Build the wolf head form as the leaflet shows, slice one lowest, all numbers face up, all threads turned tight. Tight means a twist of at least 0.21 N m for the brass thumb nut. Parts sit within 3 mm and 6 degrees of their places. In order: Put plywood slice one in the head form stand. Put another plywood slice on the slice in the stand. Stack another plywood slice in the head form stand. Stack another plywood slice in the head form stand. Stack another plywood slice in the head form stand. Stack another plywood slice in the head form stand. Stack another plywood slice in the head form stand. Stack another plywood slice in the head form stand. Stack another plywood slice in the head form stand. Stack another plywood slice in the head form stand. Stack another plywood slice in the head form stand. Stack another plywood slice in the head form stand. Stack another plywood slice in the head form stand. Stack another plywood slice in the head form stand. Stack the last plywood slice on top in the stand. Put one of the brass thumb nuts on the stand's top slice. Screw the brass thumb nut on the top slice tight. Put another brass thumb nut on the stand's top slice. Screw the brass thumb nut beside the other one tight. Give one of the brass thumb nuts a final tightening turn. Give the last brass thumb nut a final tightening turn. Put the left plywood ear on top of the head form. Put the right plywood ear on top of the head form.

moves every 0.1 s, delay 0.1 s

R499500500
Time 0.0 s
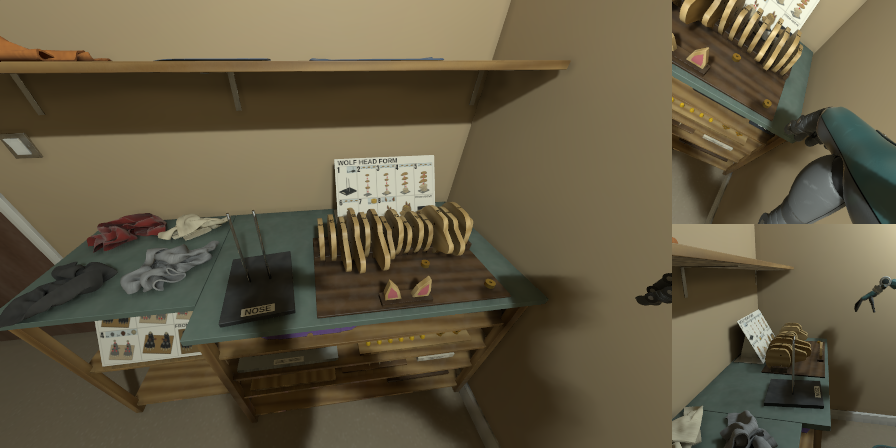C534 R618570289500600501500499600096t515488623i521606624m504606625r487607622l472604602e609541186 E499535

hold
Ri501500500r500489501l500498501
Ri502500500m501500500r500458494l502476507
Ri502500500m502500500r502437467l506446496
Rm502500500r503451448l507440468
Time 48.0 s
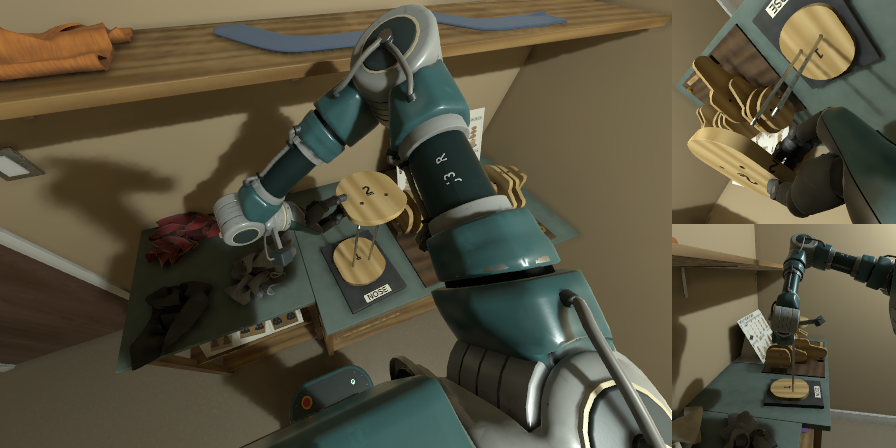C553 R503593336582486556514599506011t515533624i523559626m506559625r489543556l478542551e519526327 E480553

R496499497500500499500
hold
hold
hold
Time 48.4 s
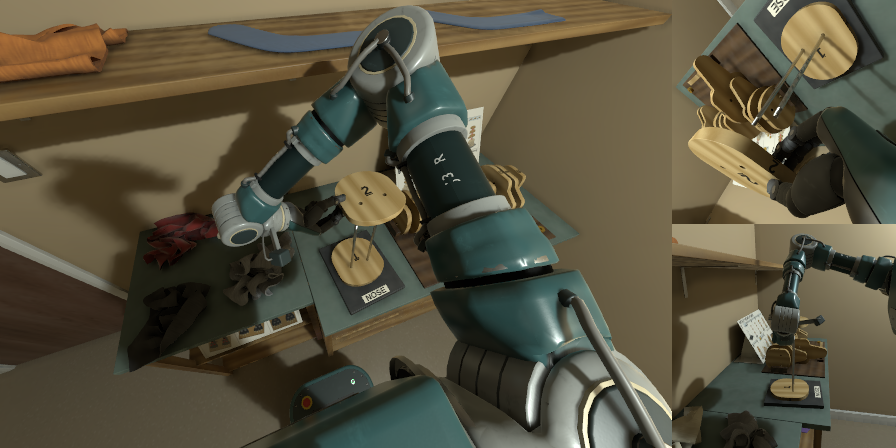C553 R502593336582485556514599505011t515532624i523559626m506558625r489543556l478542551e518526327 E480553

hold
hold
R498509498500500501500
R497519497500499503500
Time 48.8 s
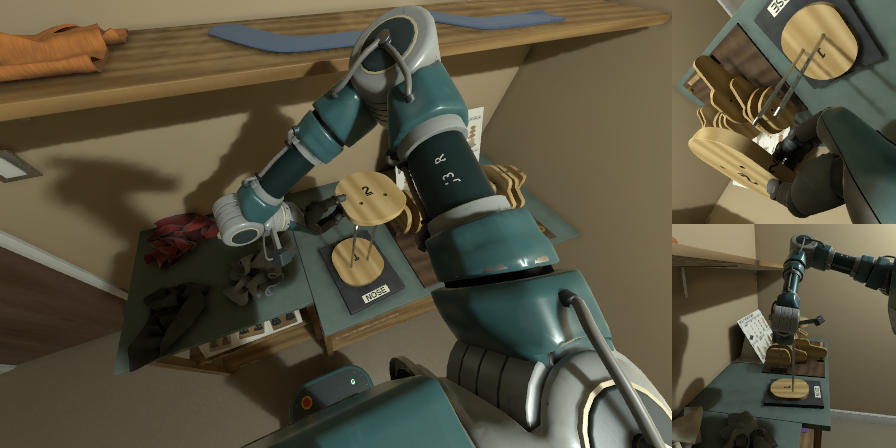C553 R502593336582486556514599505011t515532624i523559626m506558625r489543556l478542551e518526327 E480553

R497523498500499504500
R498520498500499503500
R499517498
R499513498
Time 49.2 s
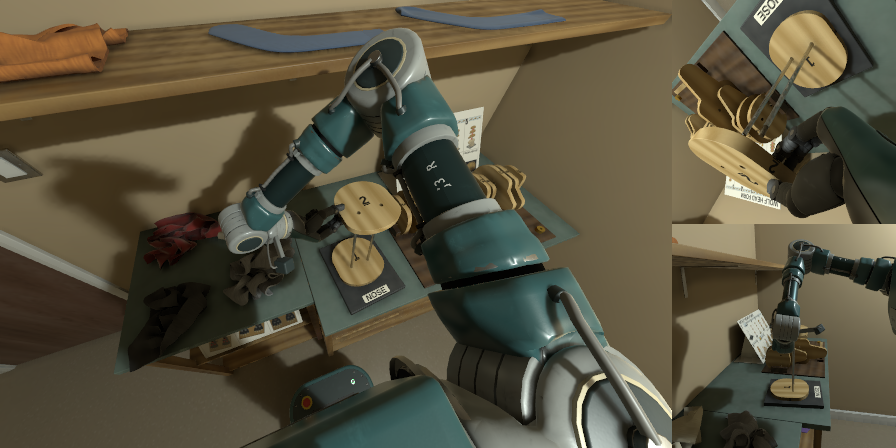C553 R501602336582490557509599505011t515532624i523559626m506558625r489543556l478542551e517531328 E480553

R499507498500500500500
hold
hold
R500499499500500500500
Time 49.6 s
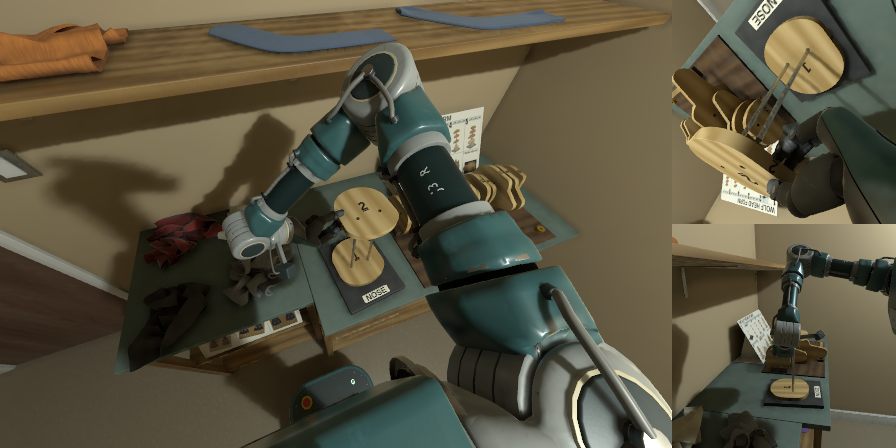C553 R501606336582490557509599505011t515532624i523559626m506558625r489543556l478542551e516534329 E480553

R500500499
R500502499
R500505499
R499506499
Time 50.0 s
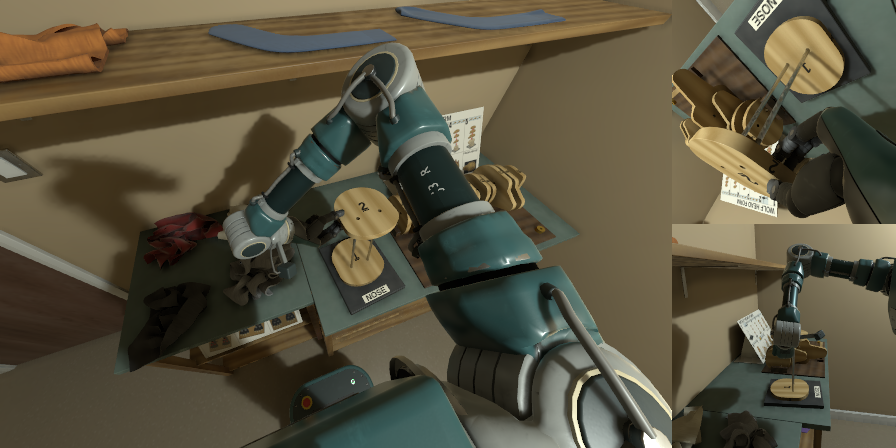C553 R502607336582490557508600505011t515532624i523559626m506558625r489543556l478542551e516534329 E480553

R499506498
hold
hold
hold
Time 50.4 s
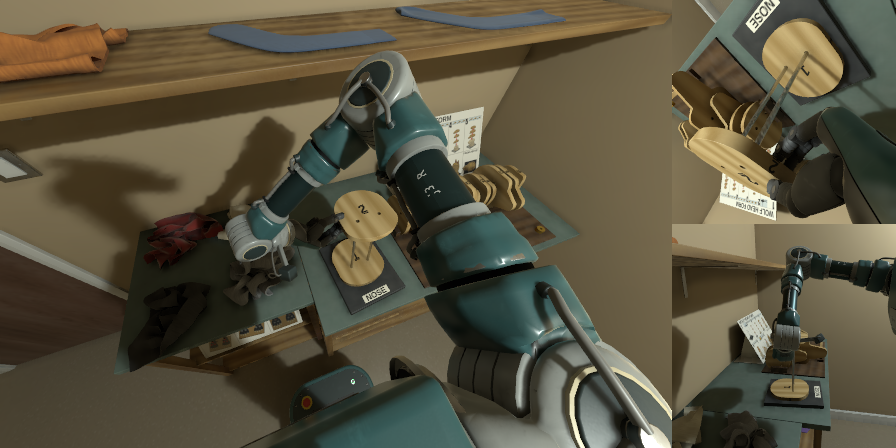C553 R502609336582490557508600505011t515532624i523559626m506558625r489543556l478542551e515536329 E480553

hold
R499503499500500501500
R499520499500500507500
R499538499500500514500e509517505
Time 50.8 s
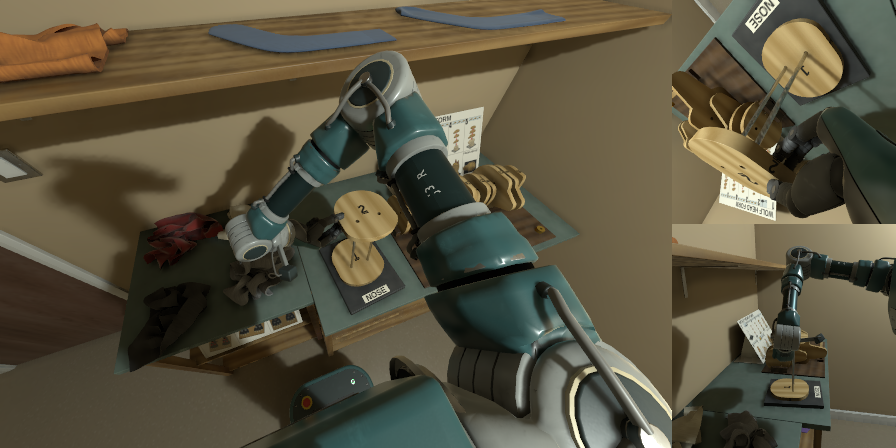C553 R501610336582491557508600505011t515532624i523559626m506558625r489543556l478542551e515536329 E480553

R499547499499500518500e517527507
R499547498499500519500e523534507
R500548498500500517500
R500548498500500514500i499489496m500490495
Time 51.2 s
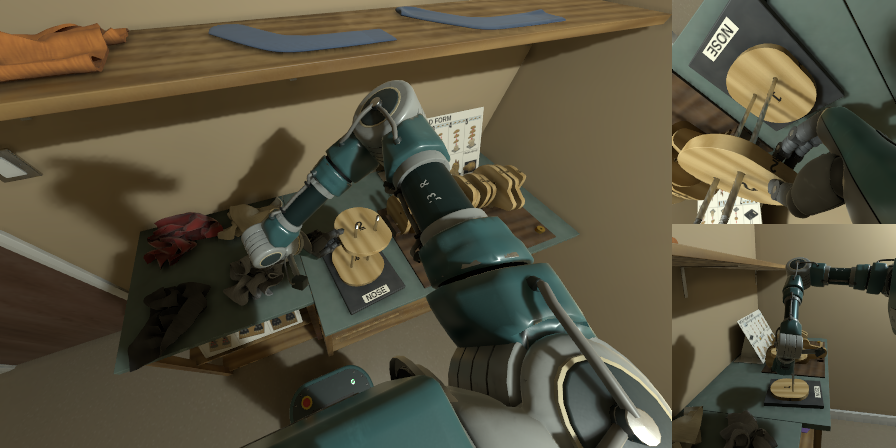C553 R501628336582511557484599504011t513533624i523558626m506560626r489543556l478542551e522547332 E480553

R499544499500499509500
R498540499500499504500e506535498
R498537498e504536496
R499534498t504518494m499488494e502535494
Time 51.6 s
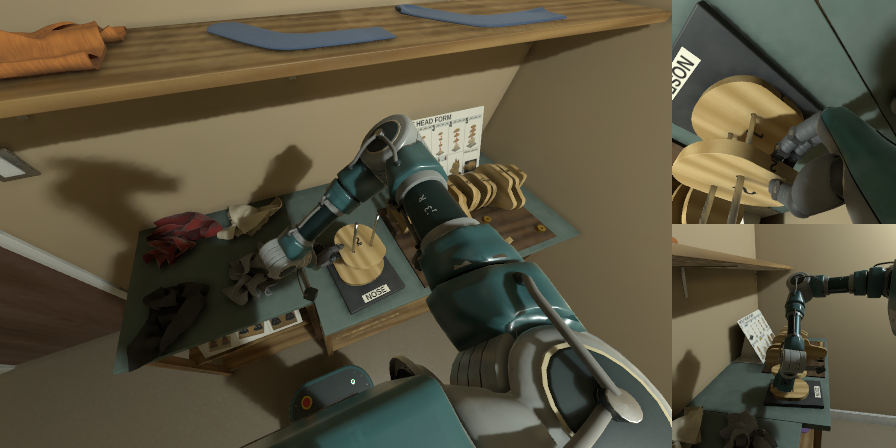C553 R501645336580521557471596504011t513533624i524557626m507560626r489543556l478542551e525560332 E480553

R499525498499499501500e504526495
R499514498499500503500t504514496i498492497m499490496e509514498
R498504499498500504500t501505499i499497499m499497499e510505500
R497500498497500505500t499500500i500501500m500501500e509500501
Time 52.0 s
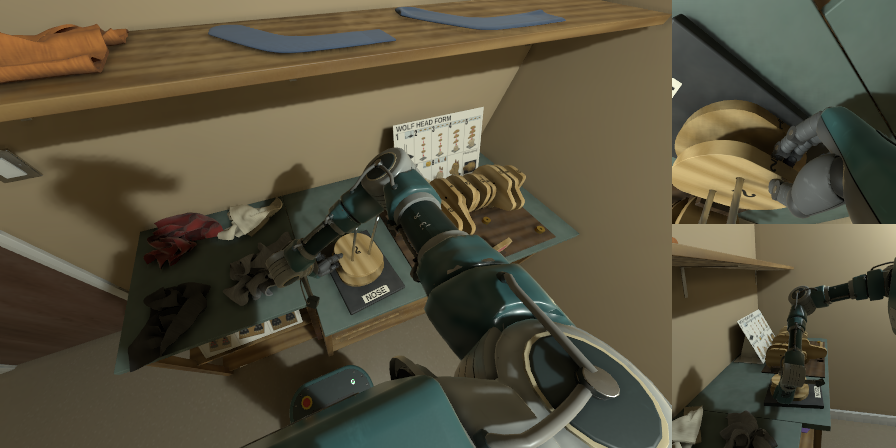C553 R501659336579523556470595504011t513533624i525557626m507560626r489543556l478542551e527572330 E480553

R497499498496499506500t500499500m500501500
R497500499496500506500t500499500i500502500m500502500
R498501499496500505500t500498499i500502499m500502499
R498501498496500505500t500497499i500503500m500503499
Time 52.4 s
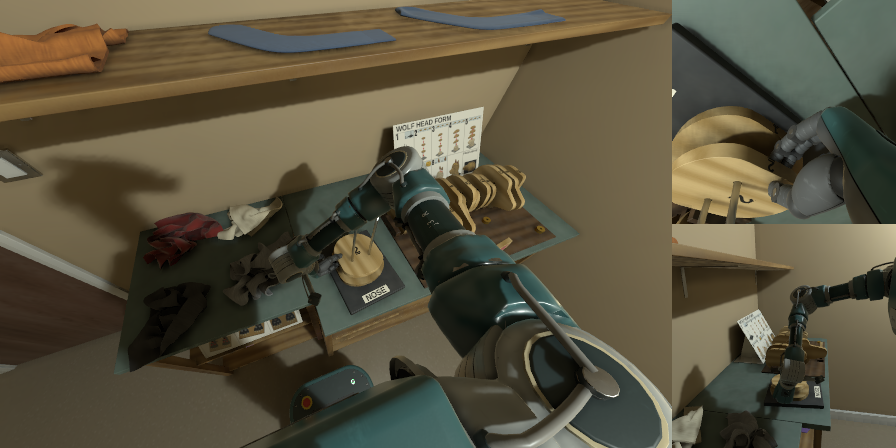C553 R500660336577532555463593498015t513531624i525559626m507563627r489543556l478542551e531571330 E480553

R498501498496500505500
R498501499497500505500t501499500i500503500r500499501l500499501
R498501499497500505500t501501501i500503500m499500500r500499502
R497500499496500505500i499502500l500500502
